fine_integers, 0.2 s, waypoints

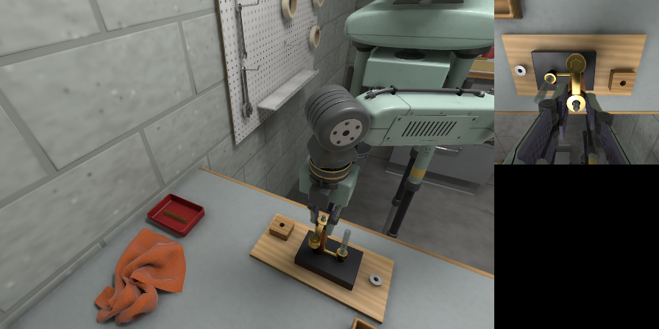R 700 -43 150, -14 0 -99, 1 -100 0, 22. Base. Camera 1053 34 559, -64 -47 -61, -54 84 -7
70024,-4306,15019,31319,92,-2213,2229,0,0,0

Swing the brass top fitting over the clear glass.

69780,-4291,16152,31209,3624,-36,1430,-36,34,2
